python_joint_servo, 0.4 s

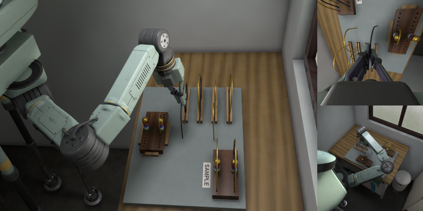R joints 30 101 -71 116 -85 97 -22, 637 222 176, 23 8 -97, -91 -32 -25, 2. Torso joints 556. Base. Camera 1046 -574 1126, -36 57 -74, 90 43 -10
arm.servo_j([0.528, 1.768, -1.235, 2.031, -1.476, 1.688, -0.380])
arm.gripper.move(0.002)
torso.move(0.556)
base.move(0.000, 0.000, 0.000)

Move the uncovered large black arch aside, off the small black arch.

arm.servo_j([0.532, 1.760, -1.246, 2.039, -1.487, 1.680, -0.379])
arm.gripper.move(0.000)
